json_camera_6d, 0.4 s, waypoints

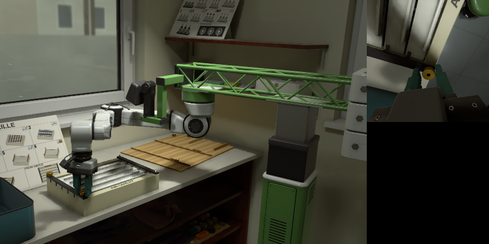R -360 248 1340, -4 97 25, 97 10 -23, 31. Base. Camera 678, 3 -97 -25
{"arm": {"position": [-0.360, 0.248, 1.340], "rotation": [0.245, -0.233, 0.941, 0.969, 0.099, -0.227], "gripper": 0.031}, "base": [0.000, 0.000, 0.000]}

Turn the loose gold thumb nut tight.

{"arm": {"position": [-0.360, 0.248, 1.340], "rotation": [0.246, -0.231, 0.941, 0.969, 0.098, -0.228], "gripper": 0.020}, "base": [0.000, 0.000, 0.000]}
